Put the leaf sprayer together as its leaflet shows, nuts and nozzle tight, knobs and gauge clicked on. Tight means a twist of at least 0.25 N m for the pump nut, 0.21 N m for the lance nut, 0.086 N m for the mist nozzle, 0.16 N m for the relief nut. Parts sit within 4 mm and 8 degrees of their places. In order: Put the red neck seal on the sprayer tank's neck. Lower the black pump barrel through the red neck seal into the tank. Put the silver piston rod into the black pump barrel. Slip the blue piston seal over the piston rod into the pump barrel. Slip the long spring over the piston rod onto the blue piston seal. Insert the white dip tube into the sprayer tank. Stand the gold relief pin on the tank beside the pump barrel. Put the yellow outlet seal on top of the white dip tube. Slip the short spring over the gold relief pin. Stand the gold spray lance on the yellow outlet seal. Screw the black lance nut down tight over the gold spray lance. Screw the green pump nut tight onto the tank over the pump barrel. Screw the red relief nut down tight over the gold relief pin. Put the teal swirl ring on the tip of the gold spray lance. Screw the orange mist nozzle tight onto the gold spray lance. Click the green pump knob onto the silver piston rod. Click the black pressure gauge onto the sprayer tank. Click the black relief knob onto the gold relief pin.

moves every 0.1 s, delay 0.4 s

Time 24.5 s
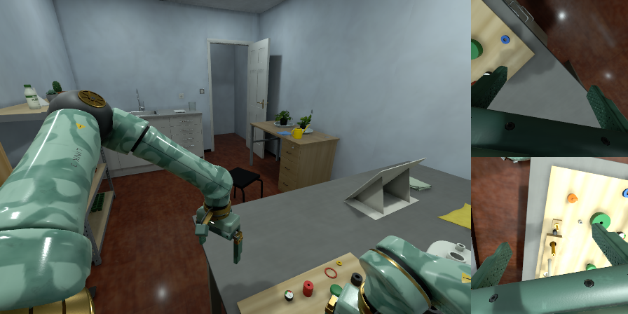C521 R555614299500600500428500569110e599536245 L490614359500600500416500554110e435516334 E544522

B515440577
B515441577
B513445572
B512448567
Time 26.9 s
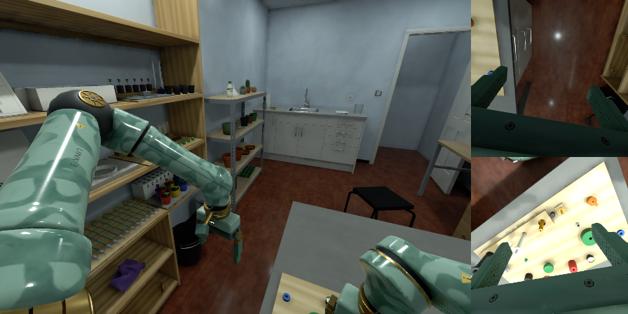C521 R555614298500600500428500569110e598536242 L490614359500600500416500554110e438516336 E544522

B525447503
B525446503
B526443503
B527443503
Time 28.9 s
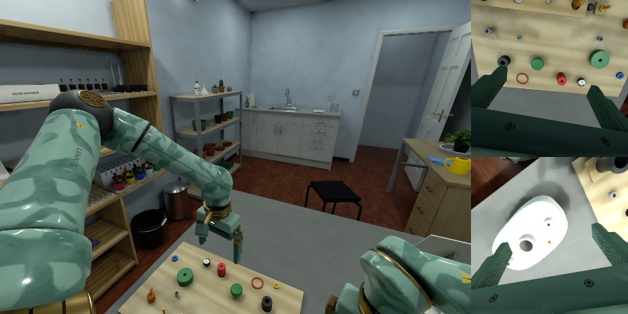C521 R555614299500600500428500569110e596536243 L490614359500600500416500554110e435516337 E544522

hold
hold
hold
hold
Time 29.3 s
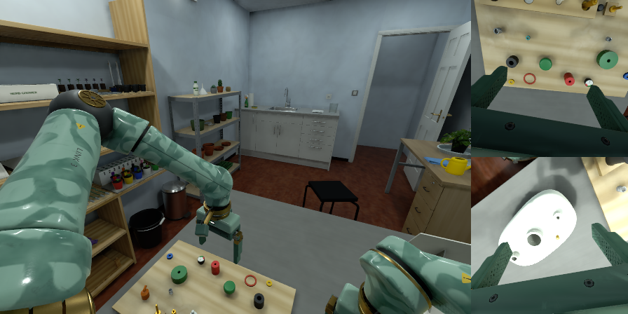C521 R555614298500600500428500569110e596536243 L490614359500600500416500554110e435516337 E544522

hold
E499501
E494516
E484544
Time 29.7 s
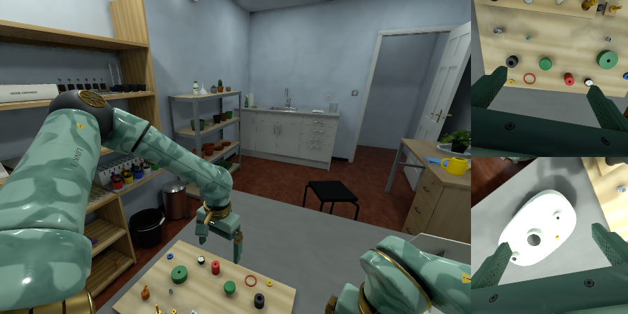C521 R555614298500600500428500569110e596536243 L490614359500600500416500554110e435516337 E544522

E473573
E468588
E470582
E479556
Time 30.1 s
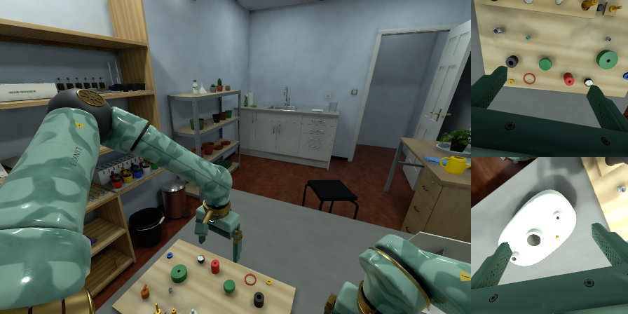C523 R554613299500600500427500568110e596535244 L488613359500600500415500553110e434515337 E544524

hold
hold
hold
hold
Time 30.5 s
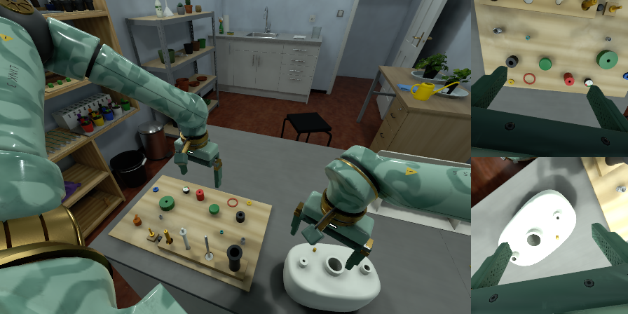C543 R545606308500600500419500559110e593528259 L472606359500600500409500543110e421508330 E536544

hold
hold
R506500491
R514500481
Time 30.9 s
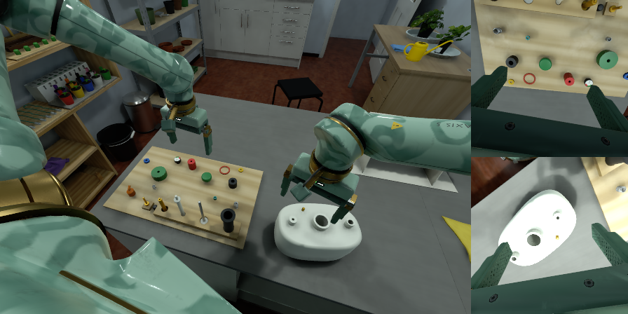C546 R543604310500600500418500557110e592527262 L469604359500600500408500540110e419506329 E535547

R522499471
R527499464
R529499461
R530499460
R530500460
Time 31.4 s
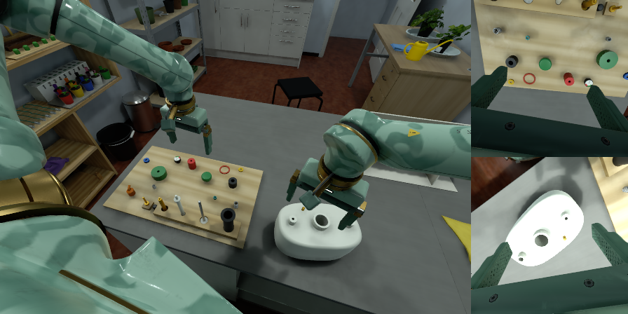C546 R549604302500600500418500557110e599525256 L469604359500600500408500540110e419506329 E535547

R531500459
R531499459
R531499459
R531500459
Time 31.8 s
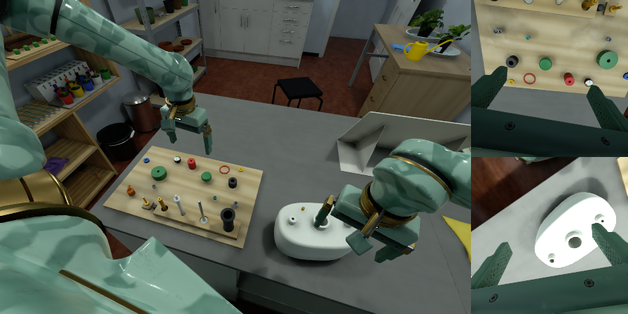C546 R562604286500600500418500557110e613523241 L469604359500600500408500540110e419506329 E535547

R530500460
R531499460
R531499460e511508441
R530500461e508520438
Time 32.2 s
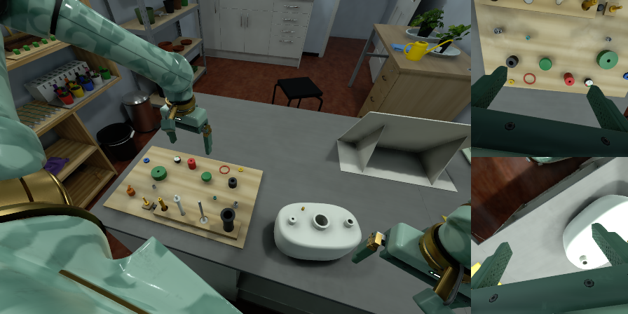C546 R575604268500600500418500557110e623521221 L469604359500600500408500540110e419506329 E535547

R529500463e503522436
R525500468e498518446
R518500476e495514462
R510500488e496507481
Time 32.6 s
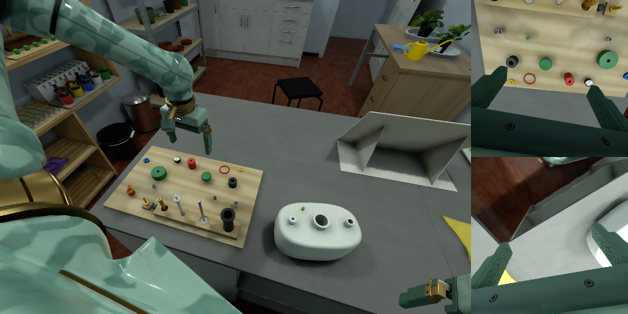C546 R588604251500600500418499557110e628526195 L469604359500600500408500540110e419506329 E535547

R504500496e499503495
hold
hold
hold
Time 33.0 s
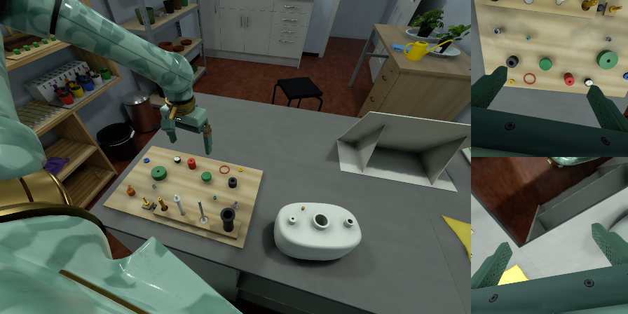C546 R596604241499600500418499557110e627532178 L469604359500600500408500540110e419506329 E535547

R500502500e500507500 L500499499
R500507500e501518499 L500499500
R500511500e501525498 L500499500
R500514500e501527497
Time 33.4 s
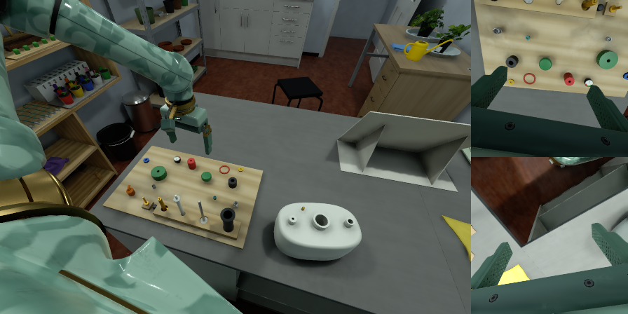C546 R596604241500600500418500557110e627532177 L469604359500600500408500540110e419506329 E535547

R500516499e501527499 Le497505497
R500518499e501528500 Le497509496
R500517500e502528500 Le496511495
R501514500e501524499 L500500500e497509496
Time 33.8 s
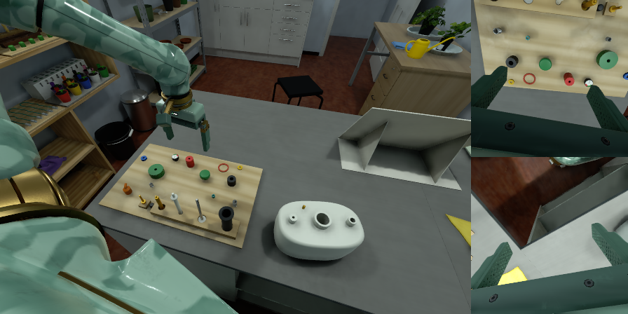C547 R595603240500600500418500557110e626536175 L468599358500600500408500540110e416504326 E535547

R500511499e501520499 L500501500e498507497
R500507499e500515500 Le500504499
Re499510500
hold
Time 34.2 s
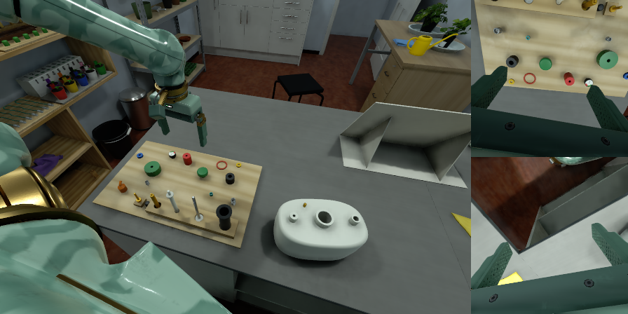C547 R594604238500600500418500557110e625541172 L466592355500600500408500540110e413501322 E535547

hold
hold
hold
Le490514502
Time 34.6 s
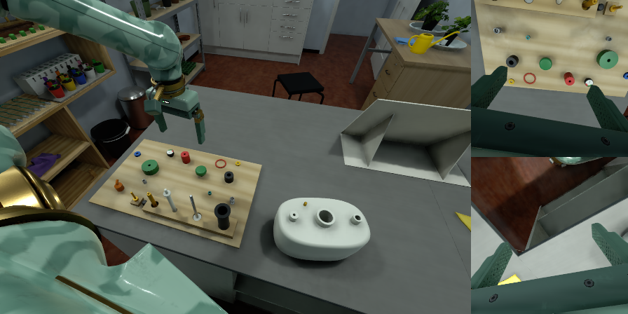C546 R593604237500600500418500557110e625543171 L466590355500600500408500540110e412500321 E535547

Le482528504
L500500500e481532504
Le484533504
Le486532503
L500500500e490529503
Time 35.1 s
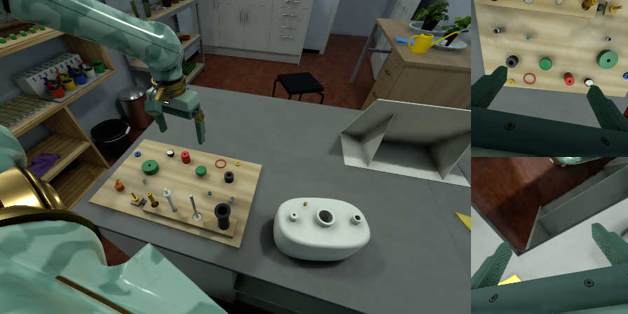C546 R593604237499600500418500557110e624543171 L466590355500600500408500540110e408506322 E535547

Le493523502
L499500500e495517501
hold
hold
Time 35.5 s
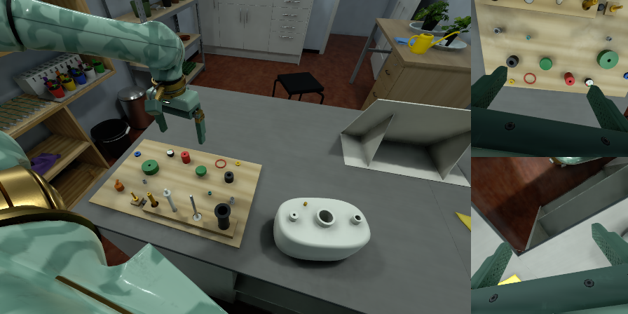C546 R593604237499600500418500557110e625543171 L466590355500600500408500540110e403519323 E535547

hold
L504508505501504500500
L509517510500508500500
L515526515500512500500
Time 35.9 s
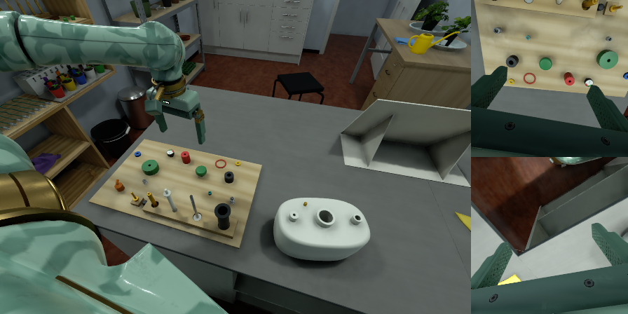C546 R594604237500600500418500557110e625543171 L466590355500600500408500540110e402524324 E535547

L519532520500515500500
L520536522500517500500
L520537522500517499500
L520538522500517499500e539504518
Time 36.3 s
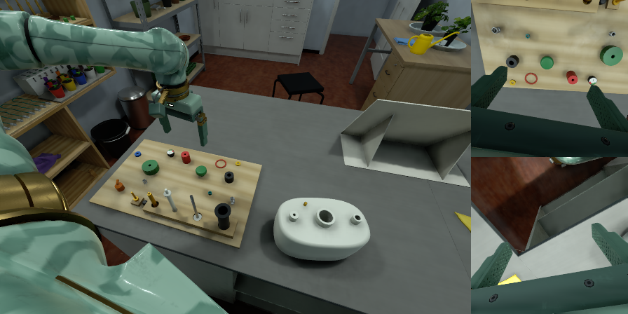C546 R594604237500600500418500557110e625543171 L469595358500600500412500547110e408522328 E535547

L521538522501517499500e545502518
L521537523501518499500e543510514
L520536522501517499500e540519512
L516533517500515499500e543511508
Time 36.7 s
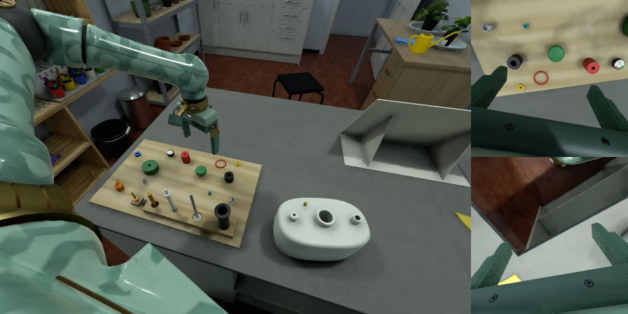C546 R594604237500600500418500557110e625543171 L478611367499600499426500568110e425523337 E535547

L511528512500512499500e548500504
L506518508501508499500e538496501
L502509504502505499500e522495499
L499504501e509497499
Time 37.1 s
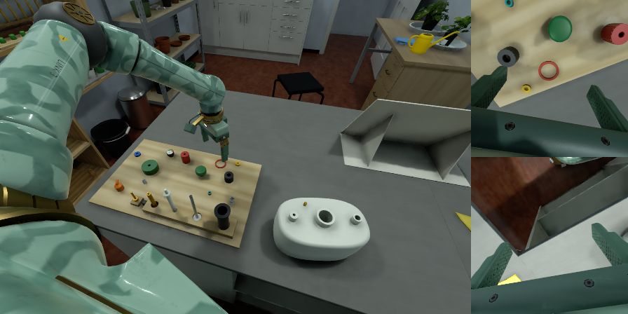C546 R594604237500600500418500557110e625544171 L487628376499600499446501584110e444529342 E535547

L499501500
hold
hold
L500499500500500500460
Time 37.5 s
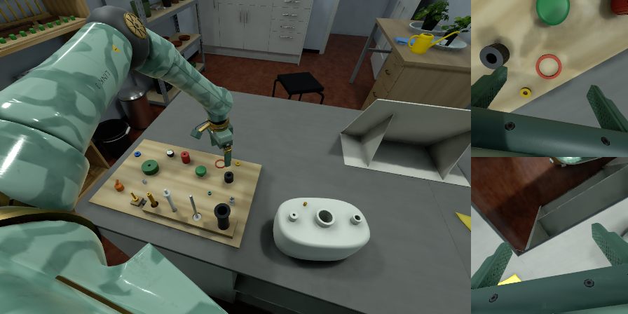C546 R593604237499600500418500557110e625543171 L489635379500600500456500590110e455528342 E535547

L500499500500500500460
L500500499500500500460
L499500499500500500483
hold
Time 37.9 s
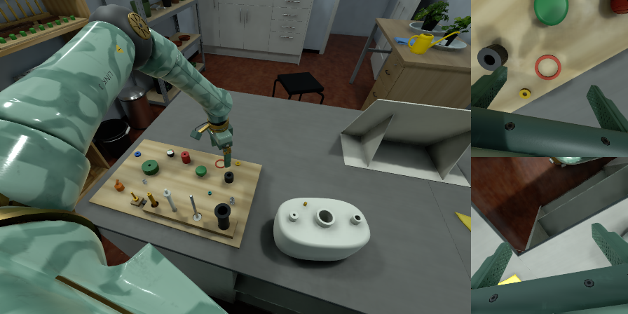C546 R594604237499600500418500557110e625543171 L489635379500600500456500590110e455528342 E535547

hold
hold
hold
hold
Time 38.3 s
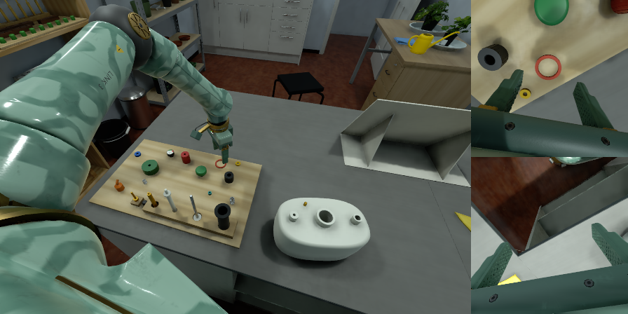C546 R594604237499600500418500557110e625543171 L489635379500600500456500590070e455528342 E535547

L500497500
L500493500
L500489499e492496500
L500485499e486494499
L498482496e485490498
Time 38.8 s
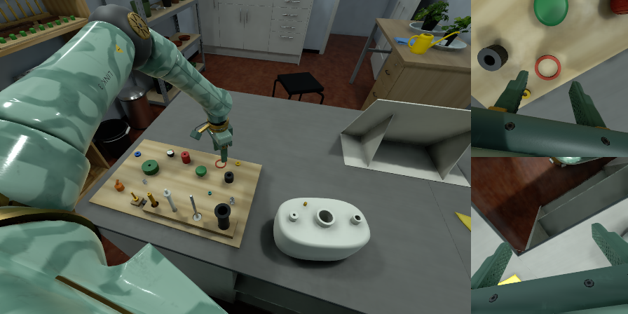C546 R594604237499600500418500557110e625543171 L489635379500600500456500590057e455527342 E535547

L495479491e480487497
Re500500500 L491474483e474481494
L486471476e471476491
L484467473
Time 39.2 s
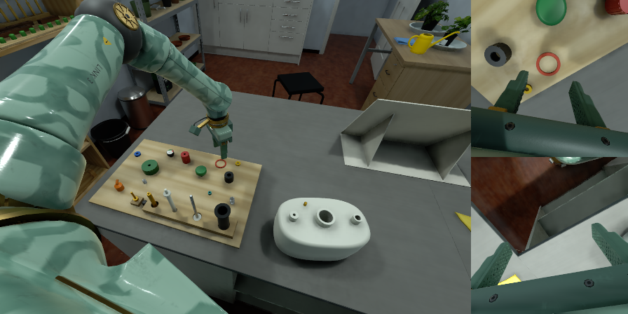C547 R593604237499600500418500557110e625543171 L488629378500600500456500590057e450524342 E535547

L483467470
L484467470
L484468471
L485471474
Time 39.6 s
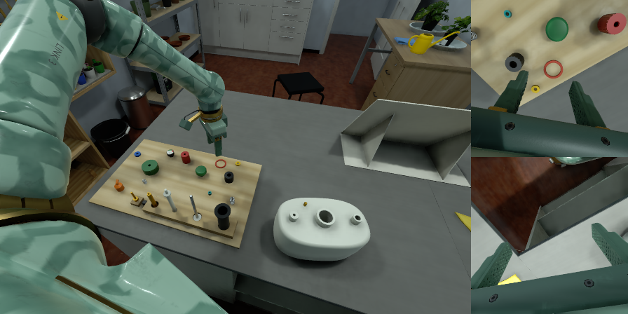C546 R594604237499600500418500557110e625543171 L483616370501600501456500590057e438514338 E535547

L486475477
L489481482
L493487488
L497494495500500501500
